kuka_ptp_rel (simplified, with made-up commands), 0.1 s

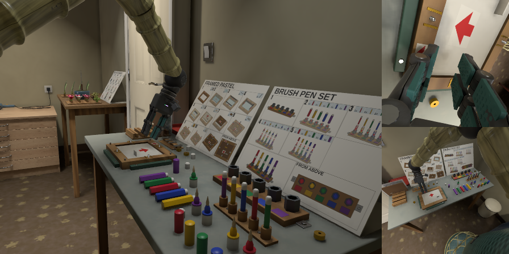R joints 130 -10 19 82 6 -71 118, 720 71 873, -45 8 -89, -88 14 46, 30. Torso joints 521. Camera 161 -872 1124, 61 76 -21, 78 -62 2

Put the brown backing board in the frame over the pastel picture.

PTP_REL {A1 0.26, A2 -0.46, A3 0.99, A4 -1.32, A5 -3.10, A6 -1.60, A7 -4.07}
GRIP(60.0)
